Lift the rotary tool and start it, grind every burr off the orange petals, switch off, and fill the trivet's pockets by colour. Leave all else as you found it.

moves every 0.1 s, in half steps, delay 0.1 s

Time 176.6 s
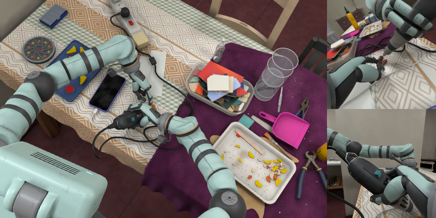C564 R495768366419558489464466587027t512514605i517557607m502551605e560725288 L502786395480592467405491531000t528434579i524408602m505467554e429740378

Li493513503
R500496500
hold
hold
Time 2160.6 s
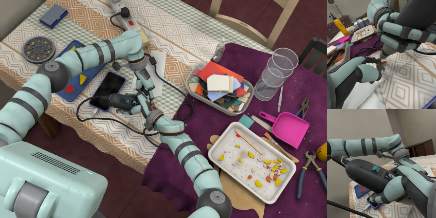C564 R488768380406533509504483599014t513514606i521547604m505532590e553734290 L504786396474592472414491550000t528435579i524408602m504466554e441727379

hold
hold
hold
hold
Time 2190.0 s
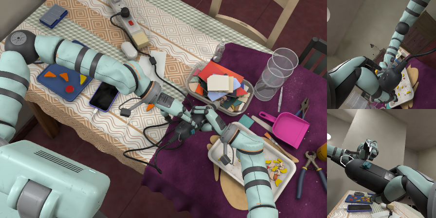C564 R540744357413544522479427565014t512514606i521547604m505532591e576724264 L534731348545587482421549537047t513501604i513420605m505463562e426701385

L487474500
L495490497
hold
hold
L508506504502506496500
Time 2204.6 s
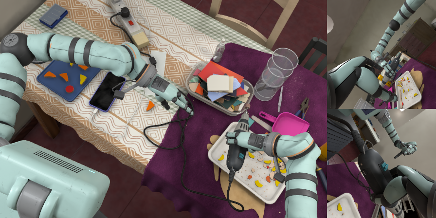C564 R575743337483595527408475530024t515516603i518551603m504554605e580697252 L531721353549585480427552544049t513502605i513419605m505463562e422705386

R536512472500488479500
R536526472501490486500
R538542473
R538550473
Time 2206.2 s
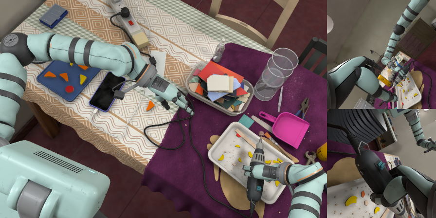C564 R594773324496596527402490520024t515516603i518552603m504554605e581711253 L531721353549585480427552545049t513502605i513419605m505463562e422705386

hold
hold
R496490498
R496488498
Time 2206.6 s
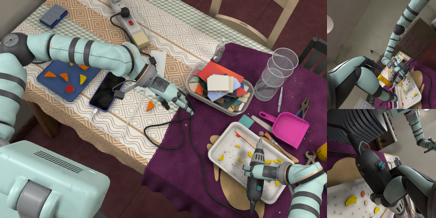C564 R594773324496596527402490520024t515516603i518552603m504554605e581710253 L531721353549585480427552544049t513502605i513419605m505463562e422705386

hold
hold
R494498500494500500500
R494504500490500501500
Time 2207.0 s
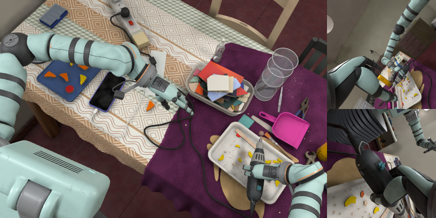C564 R594773324496596527402490520024t515516603i518552603m504554605e581710253 L531721353549585480427552544049t513502605i513419605m505463562e422705386

R496512501484500503500
R497516503478500505500
R495516504481500506500
R497516503484500503500
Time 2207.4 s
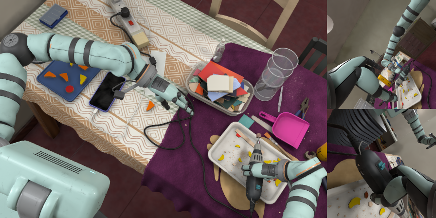C564 R594777324493598516403490521024t515516603i518552603m504554605e579713260 L531721353549585480427552544049t513502605i513419605m505463562e422705386

R496514498
R495510497497500500500
R495506497
R495502497
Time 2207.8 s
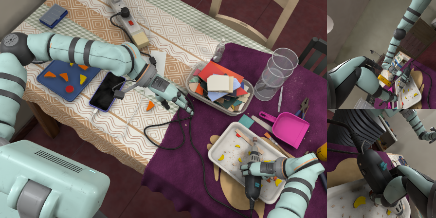C564 R594782325491599509403489522024t515516603i518552603m504554605e575718268 L531721353549585480427552544049t513502605i513419605m505463562e422705386

R495498497
hold
hold
hold
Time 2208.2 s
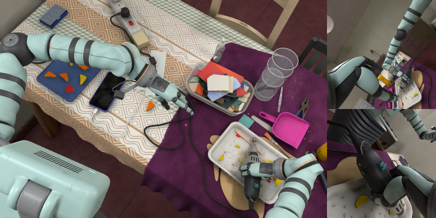C564 R594783325491599509403489521024t515516603i518552603m504554605e575718268 L531721353549585480427552544049t513502605i513419605m505463562e422705386

hold
hold
R493492495
hold
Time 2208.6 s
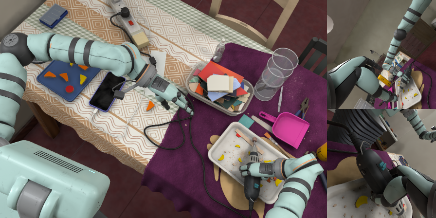C564 R594783325491599509403489521024t515516603i518552603m504554605e575718268 L531721353549585480427552544049t513502605i513419605m505463562e422705386

hold
hold
R495496497
R496500495
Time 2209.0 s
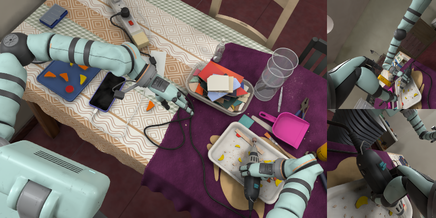C564 R594783325491599509403489521024t515516603i518552603m504554605e575718267 L531721353549585480427552544049t513502605i513419605m505463562e422705386

R495500494
R493500495
R495498497
R495496497
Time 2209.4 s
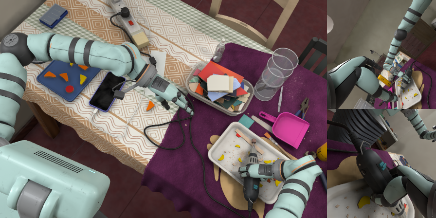C564 R594784324491599509403489521024t515516603i518552603m504554605e575719267 L531721353549585480427552544049t513502605i513419605m505463562e422705386

hold
hold
Rt498507499i500502502
Rt499503500i500501501
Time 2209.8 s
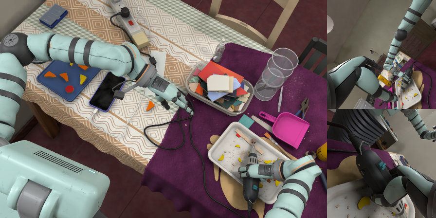C564 R594785324491599509403489521024t514517603i518553604m504554605e575719267 L531721353549585480427552544049t513502605i513419605m505463562e422705386

Rt501500500i500499499
Rt501498500i500498498m500501500
Rt501498500i500499499m500502500
Rt500498500i500501500m500503500
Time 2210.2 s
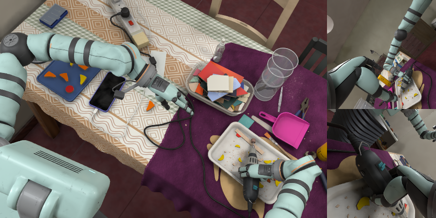C564 R594785324491599509403489521028t515514603i518554604m504554605e575719267 L531721353549585480427552544049t513502605i513419605m505463562e422705386

Rt500497500i500503500m500504500
Rt499491501i500514501m500514500
Rt499483501i500523501m500518500
R497498497t499488501i500518501m500516500
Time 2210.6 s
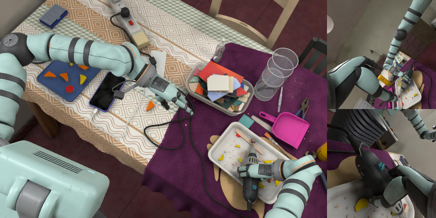C564 R594784324491599509403489522050t514505604i518568605m504567606e575719267 L531721353549585480427552544049t513502605i513419605m505463562e422705386

Rt499496500i500508500
Rt499502500i500502500
Rt499503500i500502500
R495496497t499503500
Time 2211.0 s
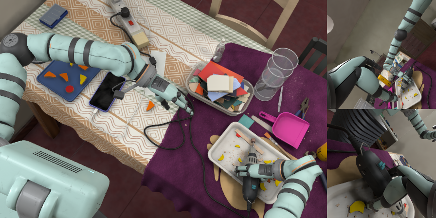C564 R594784324491599509403489522063t513500604i517575605m503576605e575719268 L531721353549585480427552544049t513502605i513419605m505463562e422705386

Rt499503500
Ri501502500
R495494497t500502501
Ri501502500
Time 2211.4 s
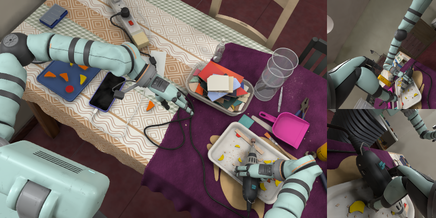C564 R594784324491599509403489522061t512503604i517576605m503576605e575719268 L531721353549585480427552544049t513502605i513419605m505463562e422705386

R495494497
R495492497t500499500
hold
hold
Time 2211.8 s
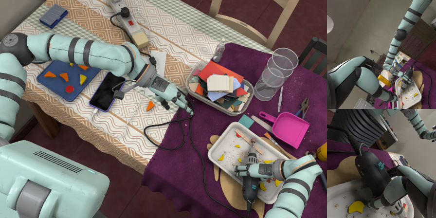C564 R594784325491599509403489522060t512503605i518576605m503576605e575719268 L531721353549585480427552544049t513502605i513419605m505463562e422705386

R495494497
hold
R495492497
hold
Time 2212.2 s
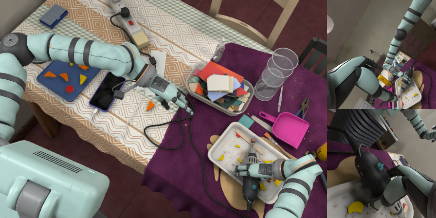C564 R594783325491599509403489522061t512503605i518577605m503576605e575719267 L531721353549585480427552544049t513502605i513419605m505463562e422705386

hold
Ri500499500
hold
hold
R495500497
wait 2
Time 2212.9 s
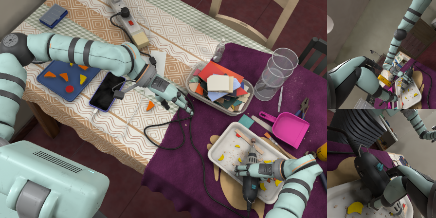C564 R594783325491599509403489522061t512503605i518576605m503576605e575718267 L531721353549585480427552544049t513502605i513419605m505463562e422705386

hold
R497492497
R497488497
R495482497
R495474497
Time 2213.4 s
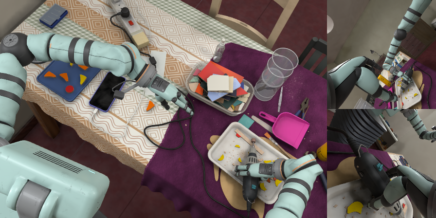C564 R594783325491599509403489522061t512503605i518576605m503576605e575718267 L531721353549585480427552544049t513502605i513419605m505463562e422705386

R495466497
R492458494
R488450489
R486442483e512454477
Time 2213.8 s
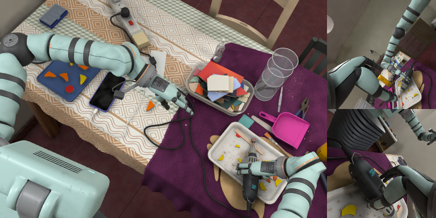C564 R593776324491599509403489522061t512503605i518576605m503576605e577713264 L531721353549585480427552544049t513502605i513419605m505463562e422705386

R483436480e509452471
R480430480
R480428480
R483430480
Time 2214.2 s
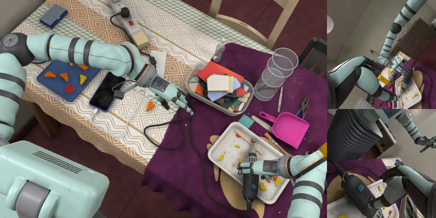C564 R590763321491599509403490522061t512503605i518576605m503576605e580702255 L531721353549585480427552545049t513502605i513419605m505463562e422705386

R484438482
R486448486
R488460489
R491474492
